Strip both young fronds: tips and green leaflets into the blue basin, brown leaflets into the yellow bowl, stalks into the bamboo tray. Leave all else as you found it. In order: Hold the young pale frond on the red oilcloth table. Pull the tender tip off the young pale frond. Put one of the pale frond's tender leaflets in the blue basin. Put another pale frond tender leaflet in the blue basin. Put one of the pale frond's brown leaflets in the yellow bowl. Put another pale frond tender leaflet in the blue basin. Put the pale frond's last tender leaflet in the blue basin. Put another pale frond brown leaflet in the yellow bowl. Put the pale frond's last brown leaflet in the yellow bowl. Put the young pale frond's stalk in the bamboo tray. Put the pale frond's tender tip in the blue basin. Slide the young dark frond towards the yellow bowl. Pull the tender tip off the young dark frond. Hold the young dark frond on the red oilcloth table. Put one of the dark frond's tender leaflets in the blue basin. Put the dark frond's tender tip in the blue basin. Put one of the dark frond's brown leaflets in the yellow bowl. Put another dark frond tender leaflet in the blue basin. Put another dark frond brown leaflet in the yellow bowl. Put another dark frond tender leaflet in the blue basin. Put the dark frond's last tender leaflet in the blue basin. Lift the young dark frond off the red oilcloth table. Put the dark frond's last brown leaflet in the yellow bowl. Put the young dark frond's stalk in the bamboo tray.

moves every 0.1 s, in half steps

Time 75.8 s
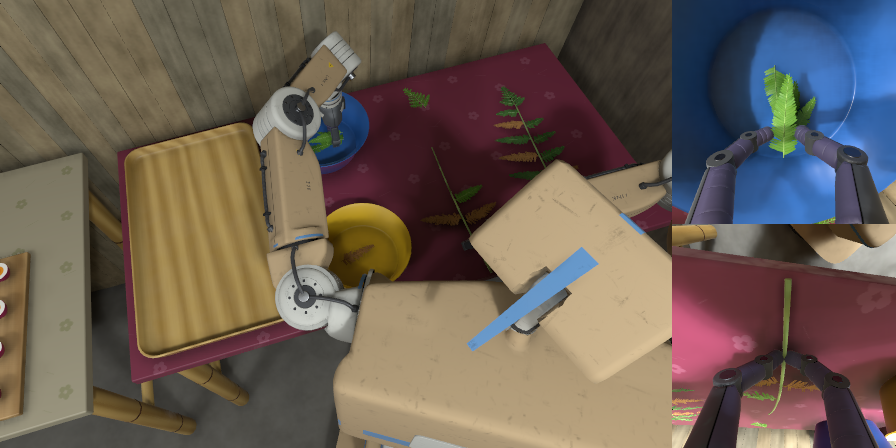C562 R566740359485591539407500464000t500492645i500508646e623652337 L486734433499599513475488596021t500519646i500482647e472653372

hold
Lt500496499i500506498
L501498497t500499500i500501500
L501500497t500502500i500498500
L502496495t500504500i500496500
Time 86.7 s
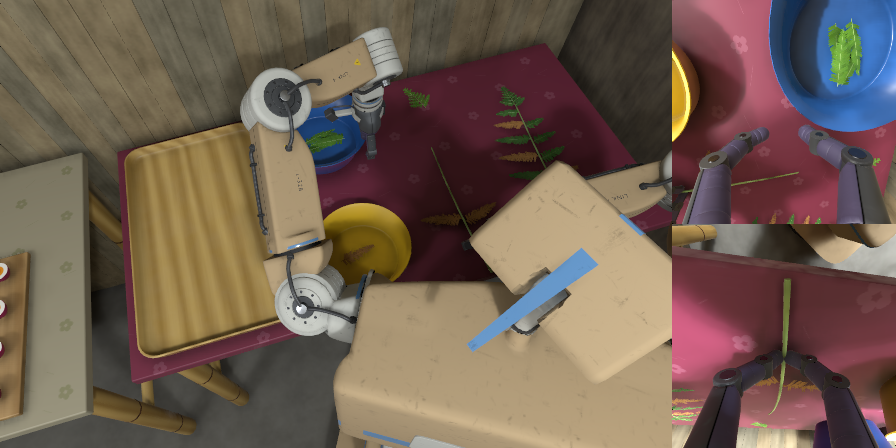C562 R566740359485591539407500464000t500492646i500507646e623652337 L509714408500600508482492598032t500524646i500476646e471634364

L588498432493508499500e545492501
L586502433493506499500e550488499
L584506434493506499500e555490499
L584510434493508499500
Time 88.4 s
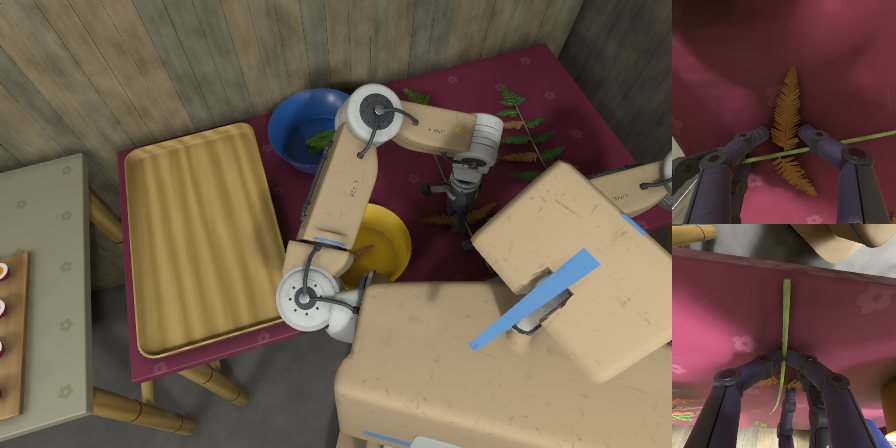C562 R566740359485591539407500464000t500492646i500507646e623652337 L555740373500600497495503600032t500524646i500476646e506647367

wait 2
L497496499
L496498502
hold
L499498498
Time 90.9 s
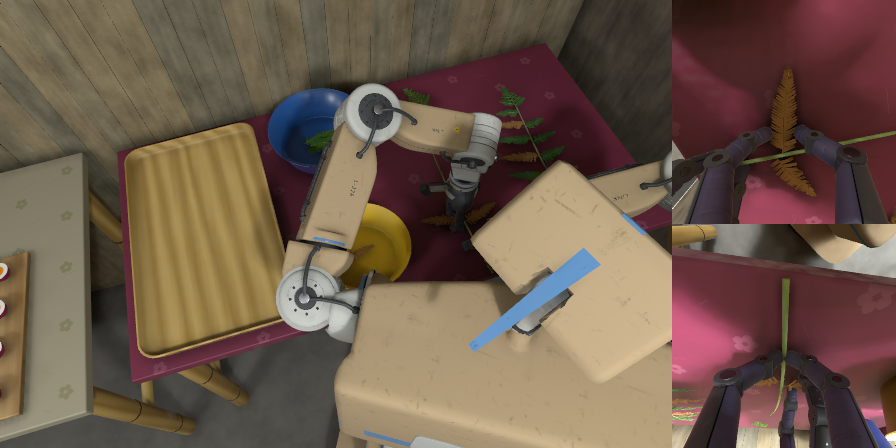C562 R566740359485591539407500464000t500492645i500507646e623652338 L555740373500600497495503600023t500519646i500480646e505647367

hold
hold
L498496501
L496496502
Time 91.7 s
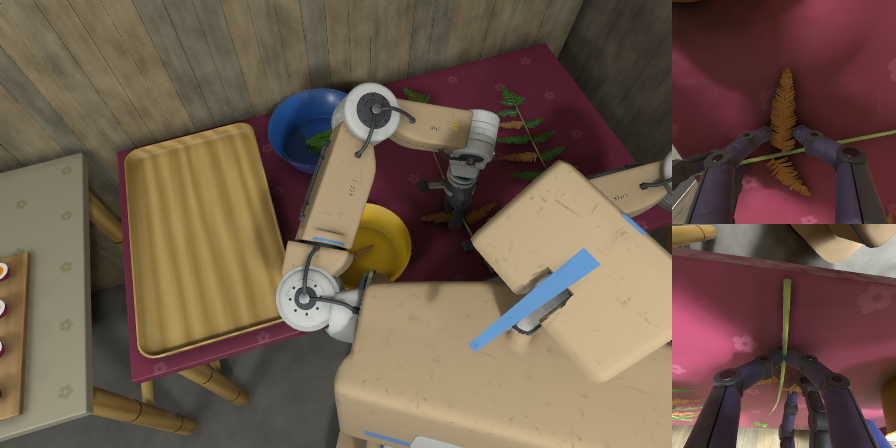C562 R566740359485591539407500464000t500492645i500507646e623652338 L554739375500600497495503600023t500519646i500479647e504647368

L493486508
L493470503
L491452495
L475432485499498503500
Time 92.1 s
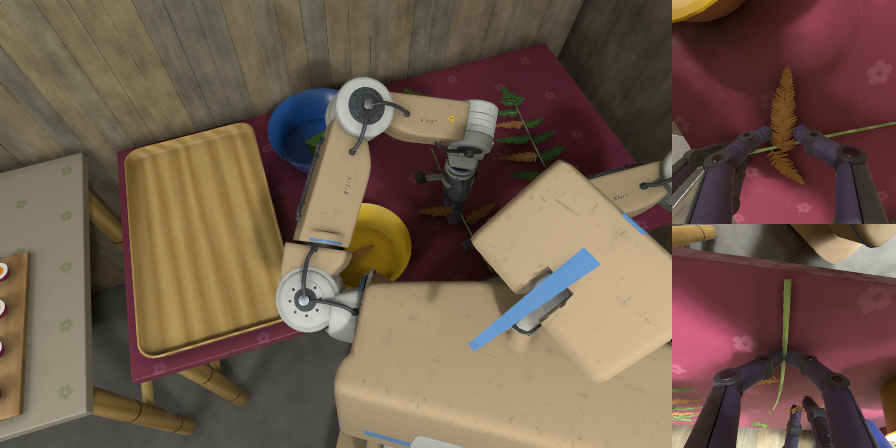C562 R566740359485591539407500464000t500492645i500507646e623652338 L551731376500600497495503600023t500519646i500479647e502643367

L456422477497494504500
L436432468497492504500e438450485
L421452460495488504500e428454483
L412472453494486505500e421474491
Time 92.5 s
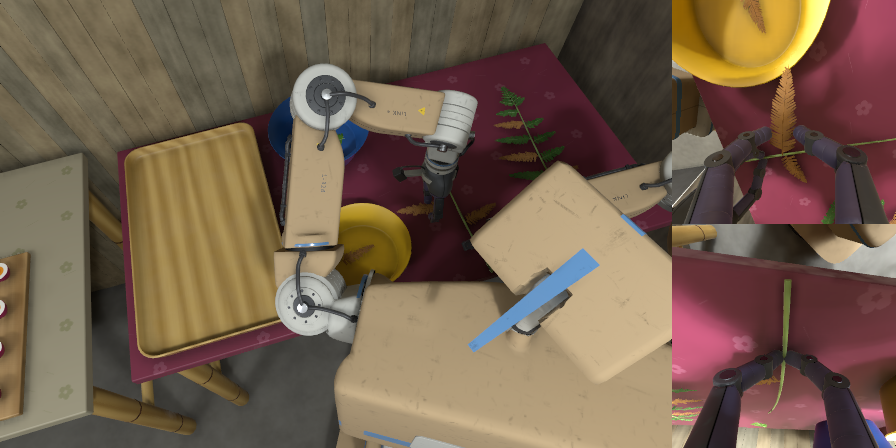C562 R566740359485591539407500464000t500492645i500507646e623652337 L537719369499600496487504599022t500519646i500479647e489632364

L406490451491486504500e417494497
L407510453491486504500
L410528454492486506500
L421548458494490505500
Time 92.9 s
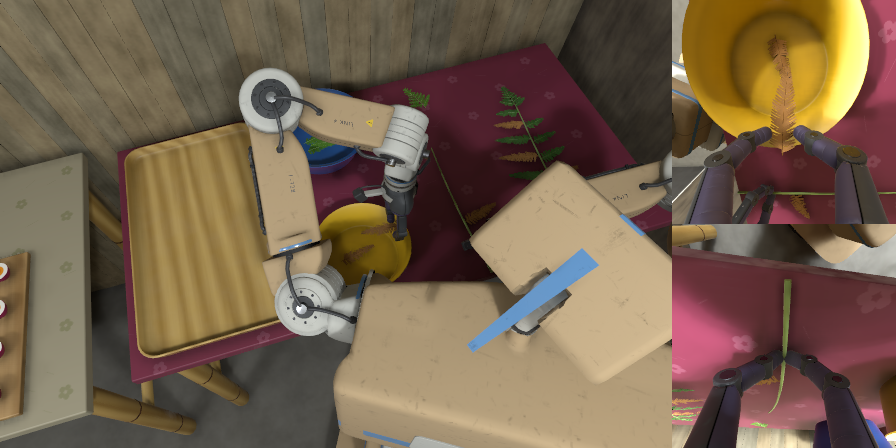C562 R566740359485591539407500464000t500492645i500507646e623652337 L517723359497600491477508597022t500519646i500479647e470633363

L434560463495492504500
L458558476
L478548486
L492526493
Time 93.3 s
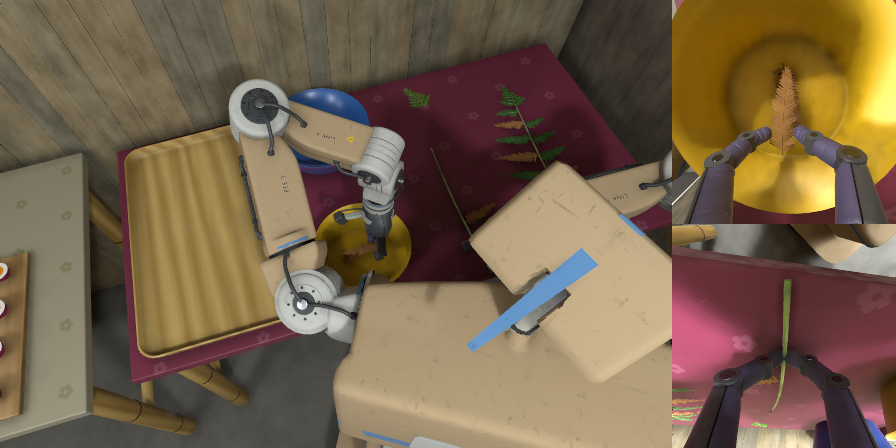C562 R566740359485591539407500464000t500492645i500507646e623652338 L509735355496599489475510596022t500519646i500479647e463642366

hold
hold
Lt500494498i500513495
hold
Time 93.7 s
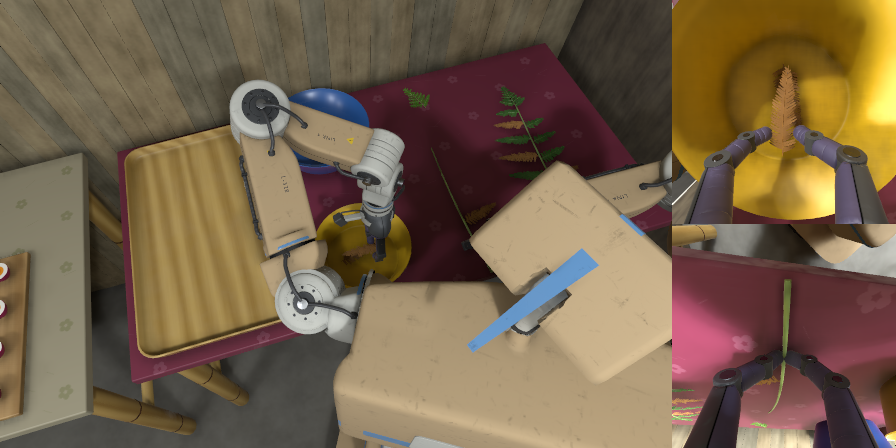C562 R566740359485591539407500464000t500492645i500507646e623652338 L509735355496599489475510596022t500519646i500480646e463643367

hold
L504498498t500493498i500511497
hold
hold
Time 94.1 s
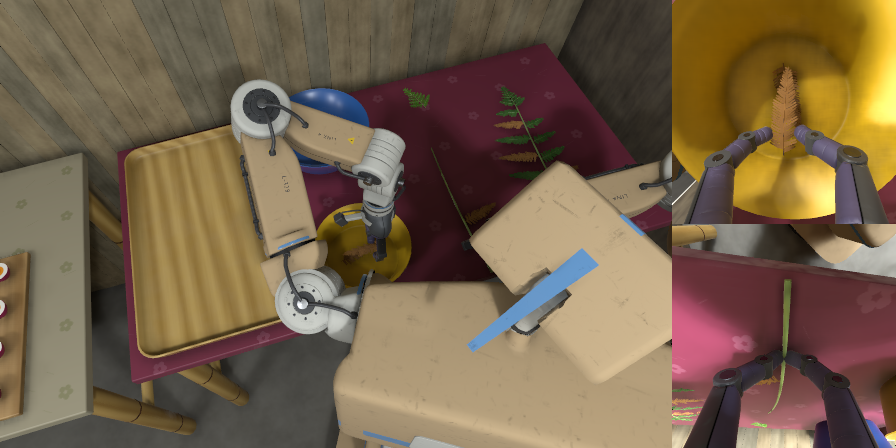C562 R566740359485591539407500464000t500492645i500507646e623652337 L509735355496599489475510596023t500519646i500480646e464643367

hold
Lt500494498i500508497
L502500499t500498499i500503499
Lt500501500i500499500
L503496496t500503500i500497500
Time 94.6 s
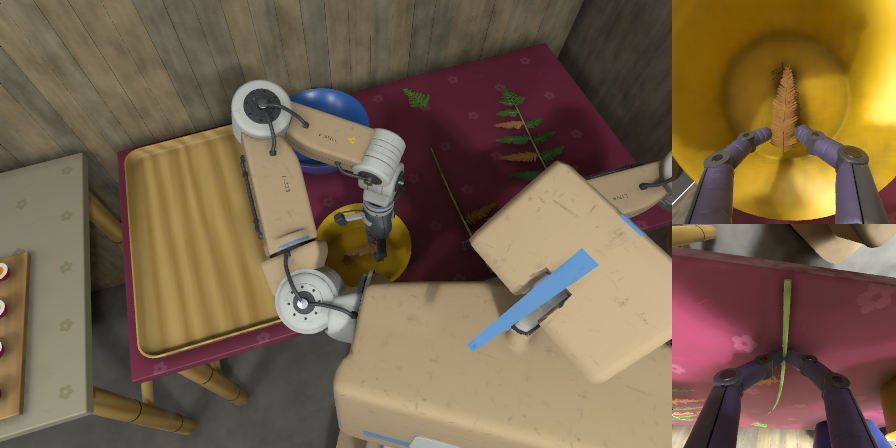C562 R566740359485591539407500464000t500492645i500507646e623652337 L509736355496599489475510596025t500521646i500479646e464643367

L508474498t500504500i500496500e505478491
L520450504
L544434513500498500500i500499500
L567430521502498499500t500501500
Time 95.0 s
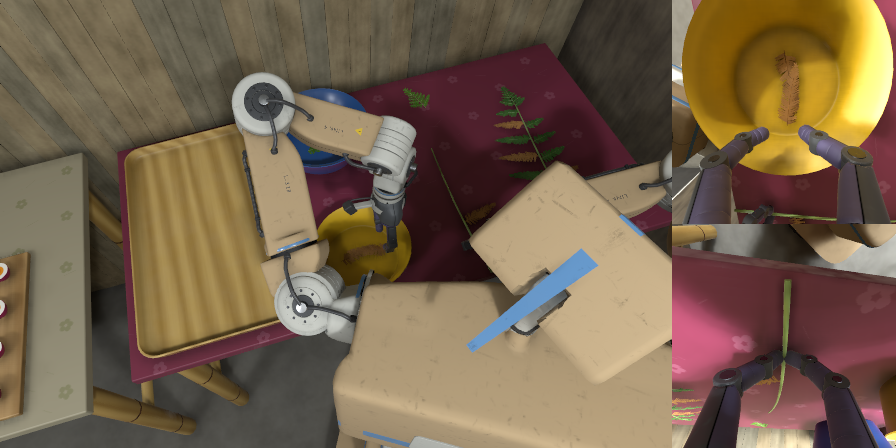C562 R566740359485591539407500464000t500492645i500507646e623652337 L516725357496599489474509596032t500524646i500476646e467636364

L585442526504494498500
L598458529505490496500
L600480530506490495500
L603494531508488494500
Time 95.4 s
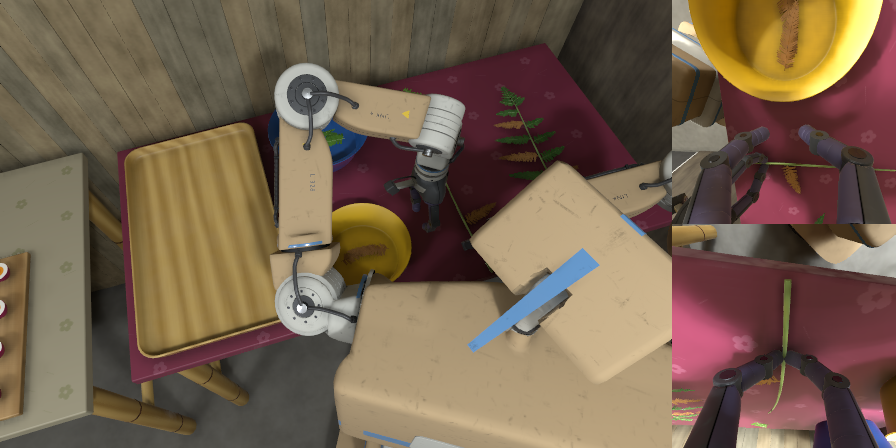C562 R566740359485591539407500464000t500492645i500507646e623652338 L537718364499600493468507594032t500525646i500476646e483632364

L604508533508488494500e590510498
L601520532507488492500e589518496
L596534530509486491500
L589546529510488493500
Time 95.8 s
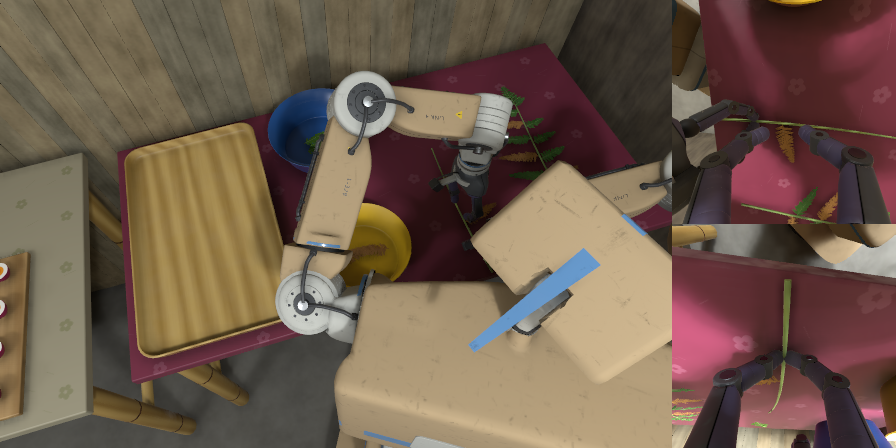C562 R566740359485591539407500464000t500492645i500507646e623652338 L559724372504600498459504591032t500525646i500476646e502636363

L567562521506492495500
L544572513505496496500
L519564507
L503544501
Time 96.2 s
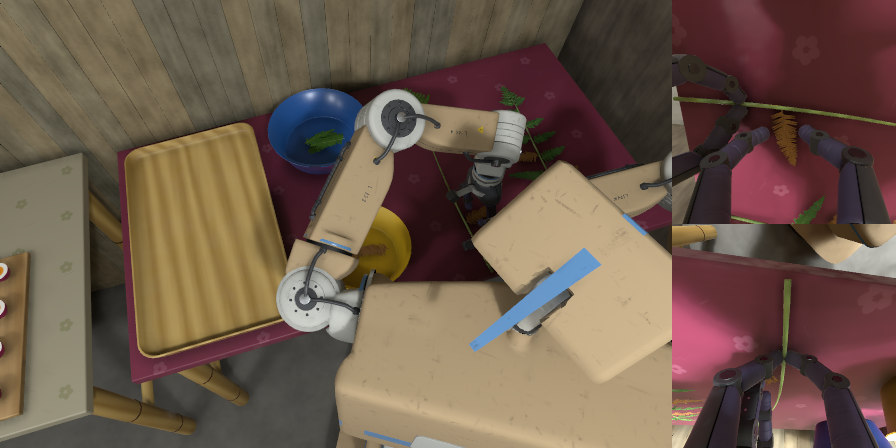C562 R566740359485591539407500464000t500492645i500507646e623652338 L567737375505600500457503590032t500525646i500476646e513646363

L497524499
hold
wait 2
L499498498
hold
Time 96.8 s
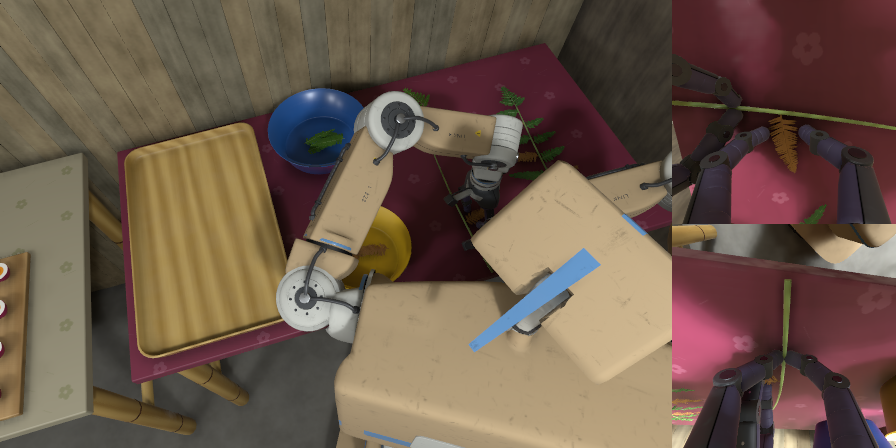C562 R566740359485591539407500464000t500492645i500507646e623652338 L567740375506600500457502590032t500525646i500476646e513648364

L496498497
hold
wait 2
Lt500495500i500505500
L499498498
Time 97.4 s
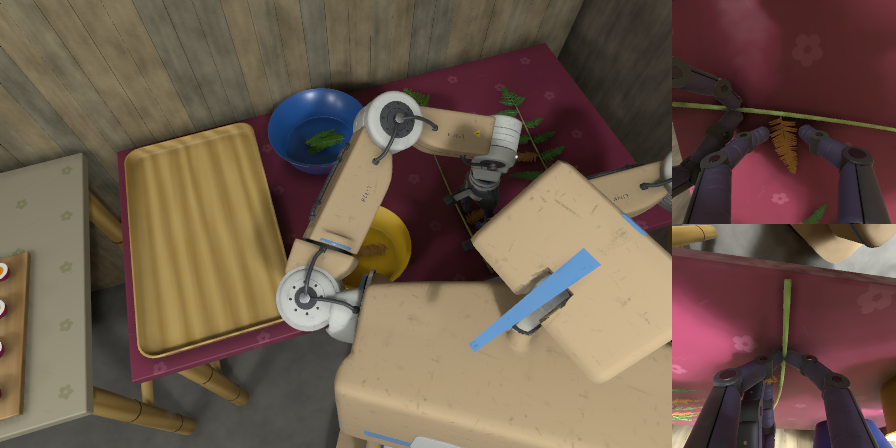C562 R566740359485591539407500464000t500492645i500507646e623652338 L567740375506600500457502590030t500524646i500477646e513648364

Lt500495500
Lt500499500i500501500
Lt500496498i500505498
hold
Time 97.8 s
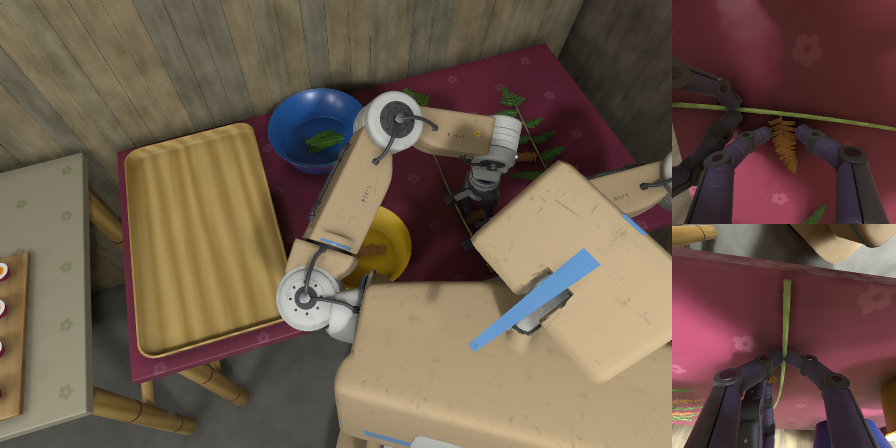C562 R566740359485591539407500464000t500492645i500507646e623652338 L567740375506600500457502590025t500521646i500479647e513648364

Li500506498
Lt500496499
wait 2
Lt500493498i500510497
Li500511497
Lt500493498
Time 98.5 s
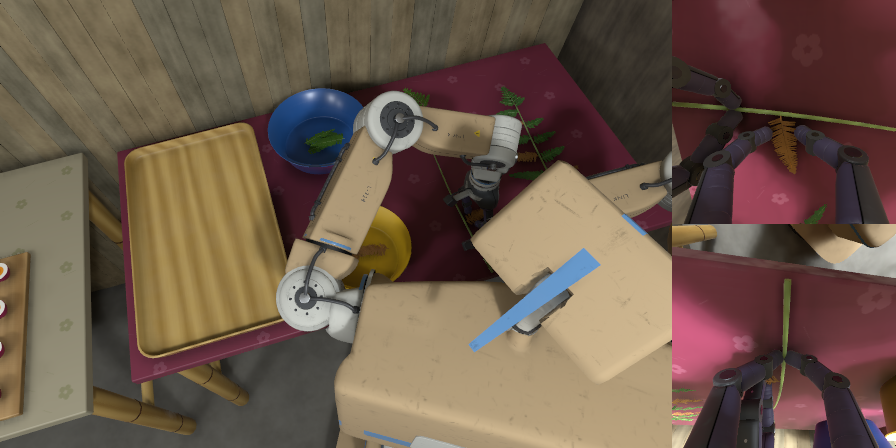C562 R566740359485591539407500464000t500492645i500508646e623652338 L567740375506600500457502590023t500520646i500480646e513648364

Li500511497
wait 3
L498498501
L499496503
L498496505
L497494508
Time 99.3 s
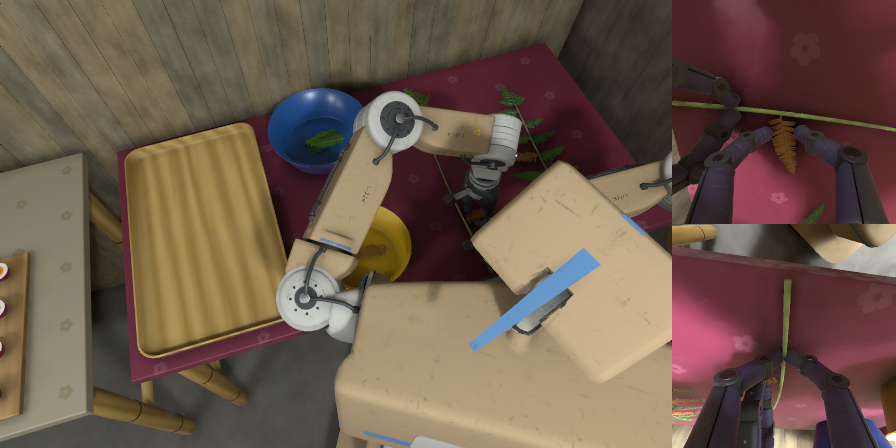C562 R566740359485591539407500464000t500492645i500507646e623652338 L567740376506600500457502590023t500519646i500480647e513648365

L499494507
L499492507
L497488508
L487472501
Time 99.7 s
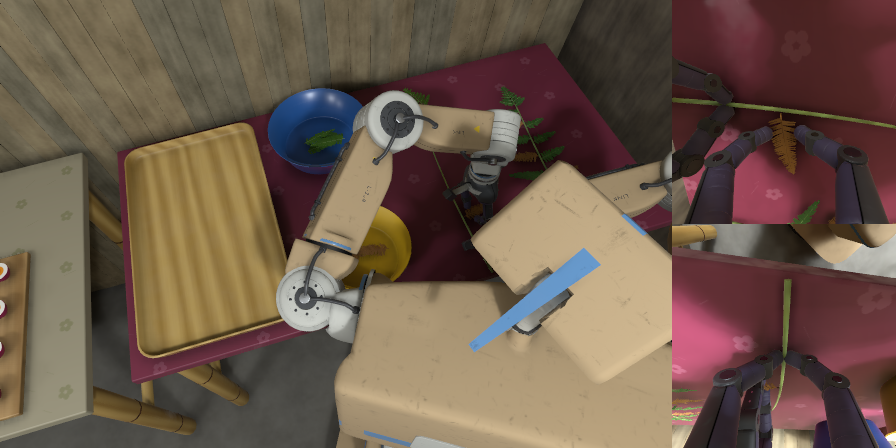C562 R566740359485591539407500464000t500492645i500507646e623652338 L567738378506600500457502590023t500519646i500480647e513648364

L474456492
L452444478497500504500
L431440471492500506500e442452499
L420446467489500505500e431458499
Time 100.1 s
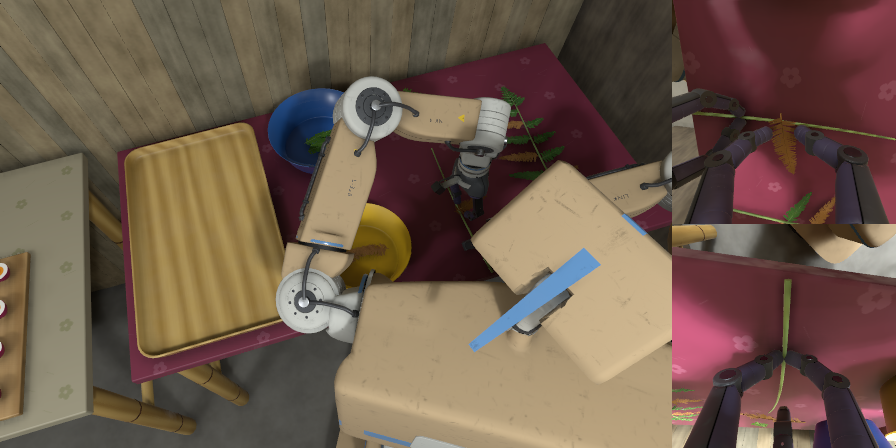C562 R566740359485591539407500464000t500492645i500507646e623652338 L557727374504600498457504590023t500519646i500480647e503639365

L412452464488500508500
L407456462486500509500
L407462462486500509500
L406472460486500509500
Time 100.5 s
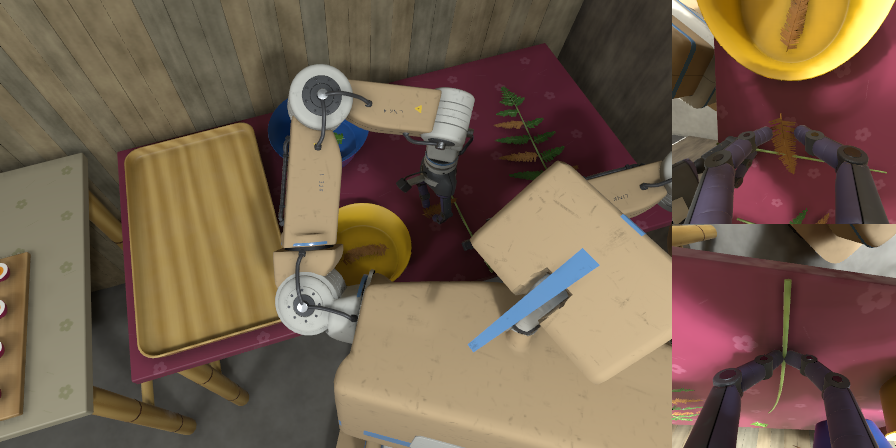C562 R566740359485591539407500464000t500492645i500507646e623652337 L537718367500600490456509589023t500519646i500480647e485633364

L402478460486500509500e424480485
L402488460488502508500e428480478
L404500459489502510500e431494484
L408516459488500508500e434512491
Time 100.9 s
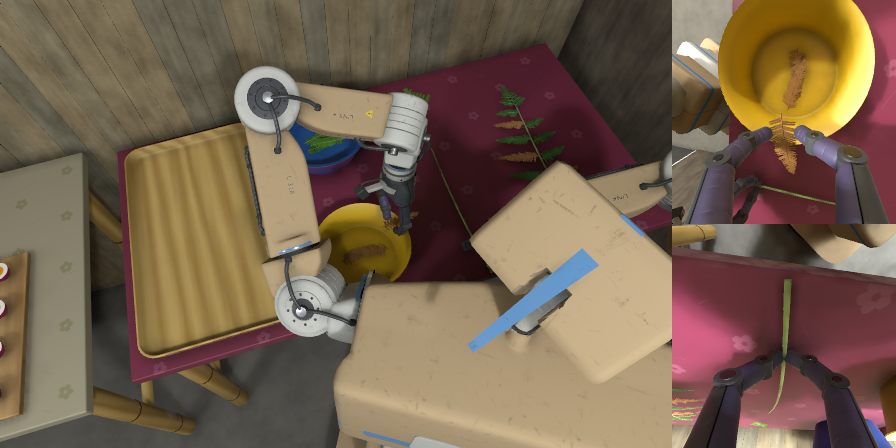C562 R566740359485591539407500464000t500492645i500507646e623652338 L516716358495598483456513589023t500519646i500480647e468630360

L412534464490500507500
L426556469494500505500
L441570473
L465564481
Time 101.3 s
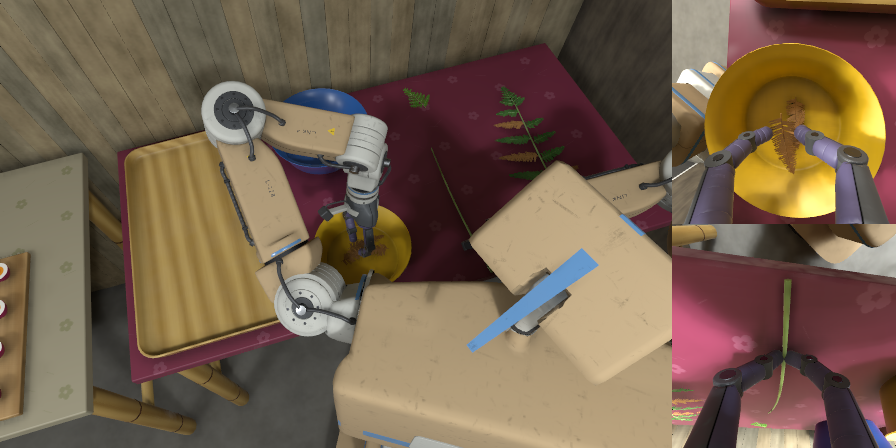C562 R566740359485591539407500464000t500492645i500507646e623652338 L499728352492597478456517588023t500519646i500480647e455638361

L483550488
L493526494
L499506498
hold
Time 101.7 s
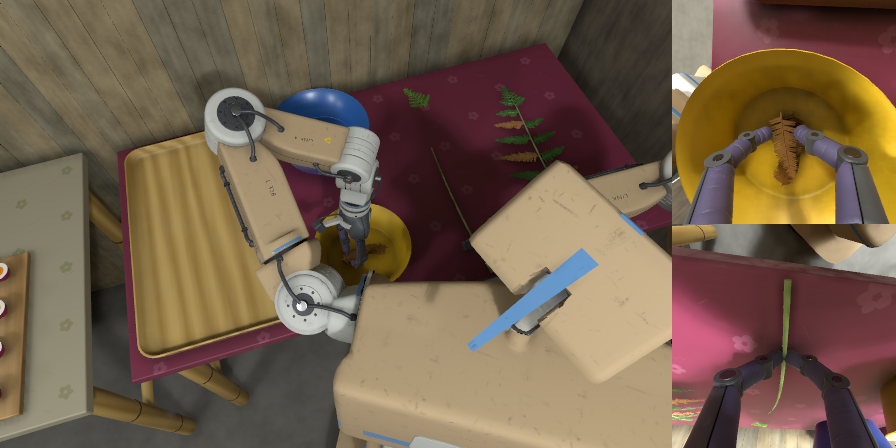C562 R566740359485591539407500464000t500492645i500507646e623652338 L496735351492597477456517588023t500519646i500480647e454643363

hold
hold
hold
L503496496
